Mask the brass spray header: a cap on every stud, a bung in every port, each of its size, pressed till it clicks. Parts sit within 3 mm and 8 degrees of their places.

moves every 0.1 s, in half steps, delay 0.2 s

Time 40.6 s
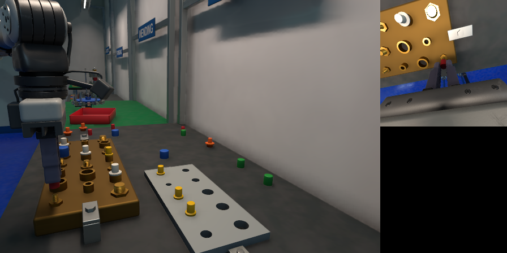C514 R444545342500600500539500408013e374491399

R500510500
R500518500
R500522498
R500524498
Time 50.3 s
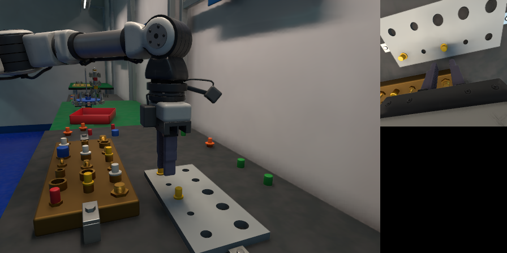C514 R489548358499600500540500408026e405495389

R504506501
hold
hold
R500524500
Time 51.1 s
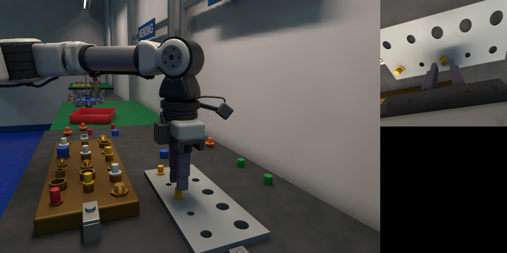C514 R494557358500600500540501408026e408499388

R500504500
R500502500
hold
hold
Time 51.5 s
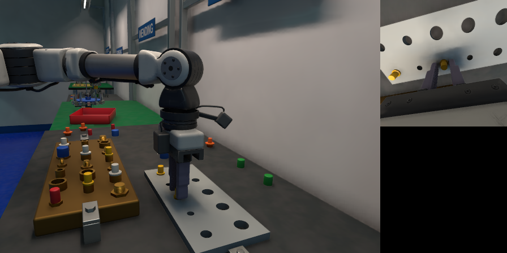C514 R494559358500600500540500408025e408501388

hold
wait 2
R500482500
R498460500
R479444504
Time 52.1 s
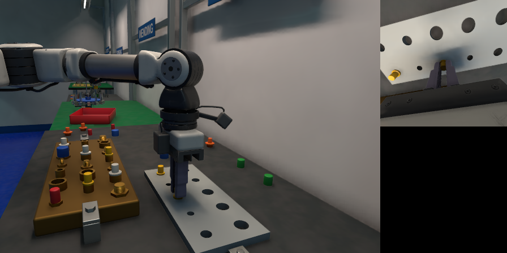C514 R494560358500600500540500408012e408501388

R456438507
R432438512
R413444514
R403456516
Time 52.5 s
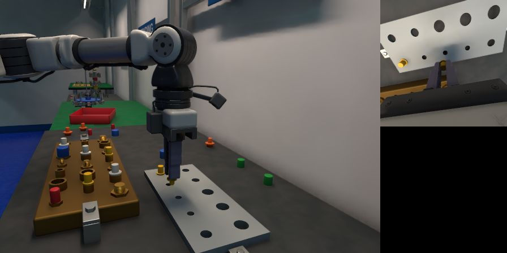C514 R489549359500600500540500408012e404495390

R396466517
R394478516
R392488516
R390500518
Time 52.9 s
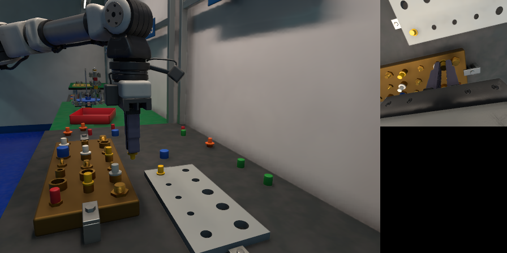C514 R468538362500600500540500408012e385490396

R394510518502502500500
R407522515
R424532511500500502500
R449532508
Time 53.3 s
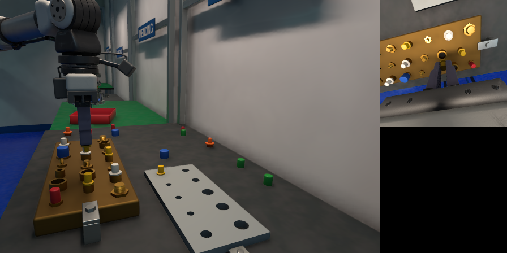C514 R445538366501600500539500408012e361491400

R470528506
R485516503
R496506501
hold
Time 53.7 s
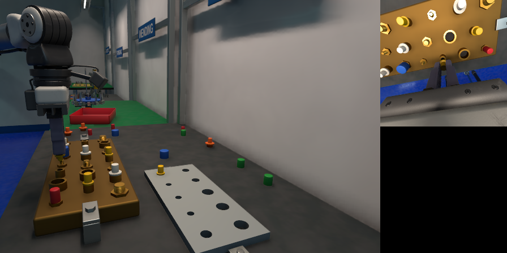C514 R433544368500600500539500408012e349495400

hold
R502508500
R502518500
R502524500
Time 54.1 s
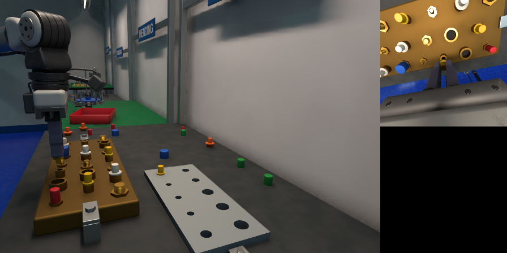C514 R432545368500600500539500408012e348496400

R500524500
R500524500
R500526500
R500530500
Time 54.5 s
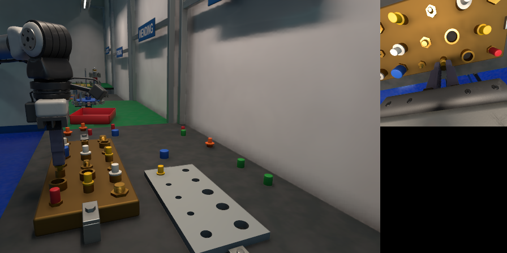C514 R433549368500600500539500408012e348498400

R500534500
R500534500
hold
R500528500
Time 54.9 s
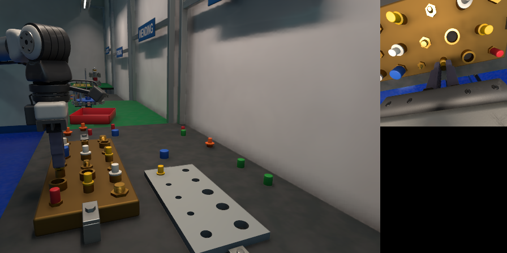C514 R433551368501600501539500408012e348499400

hold
R500524500500500502514
R500514500
R500504500
R500500500
hold
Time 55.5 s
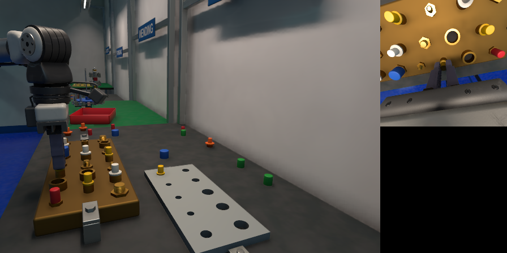C514 R433551368500600501539500408012e348499400

hold
hold
hold
R500482500
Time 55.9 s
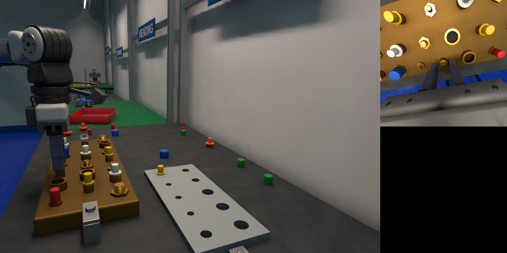C514 R433551368500600500539500408026e348499400

R500460500
R500442500
R500434500
R500442500
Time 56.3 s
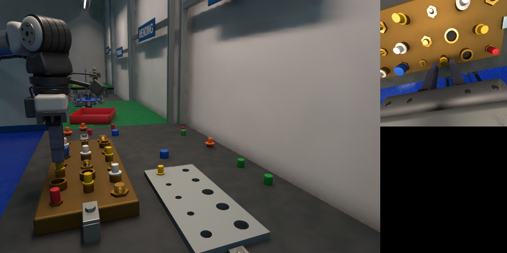C514 R433545368500600500539500408026e348497400

R500458500
R500478500
hold
R500500500
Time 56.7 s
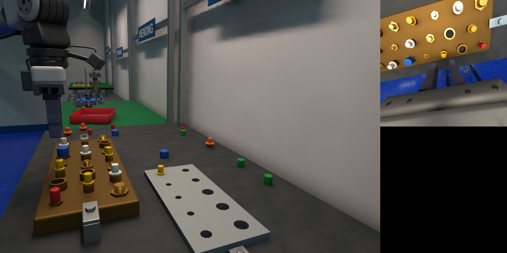C514 R433535368500600500539500408026e349491399

R500500500
B501501500
B507505500
B518513500
B530521501
R501504504498500500500 B540528501
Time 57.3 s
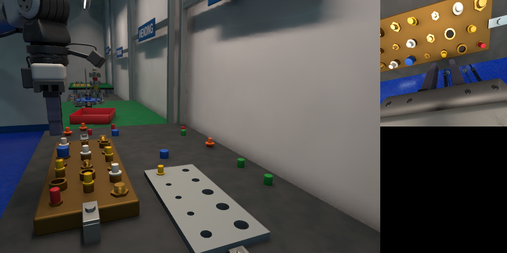C514 R433533369500600501539501408026e350490400

B545532501
B545532501
B541529501
R500500498 B533523501
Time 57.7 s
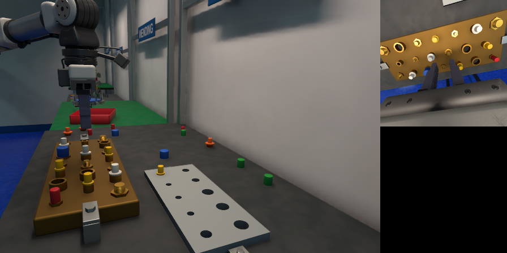C514 R442534387500600500540500408026e358491417

B522516501
B509507500
hold
hold
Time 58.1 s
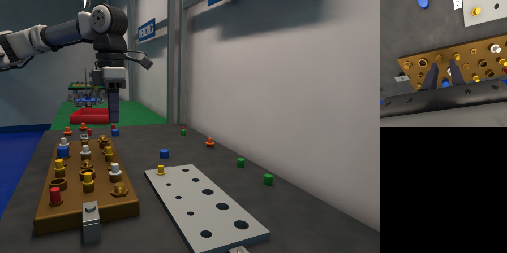C514 R451534402500600500540500408026e367491433

hold
hold
hold
hold
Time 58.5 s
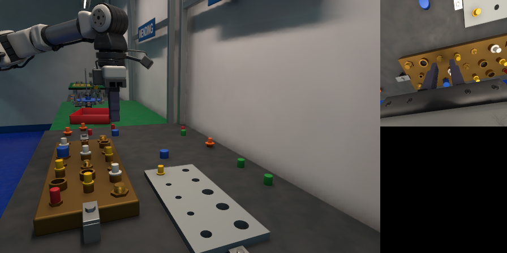C514 R451534403500600500540500408026e367491433

R511504506500500500512
R525510516
R542516525
R553520532
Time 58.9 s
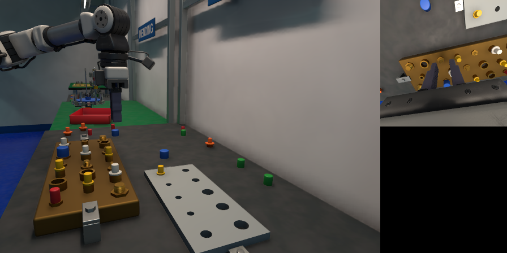C514 R452534404500600500540500408026e368491434

R564524538
R569530541
R571538542
R567544541
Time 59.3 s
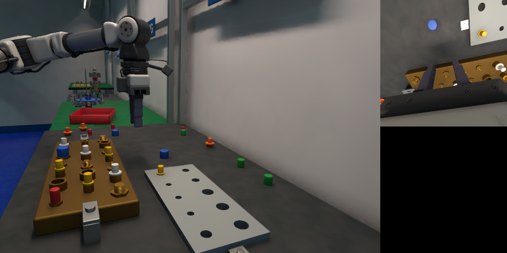C514 R465539411500600499540500408038e377493435

R554548534
R540548525
R525540516
R514528509
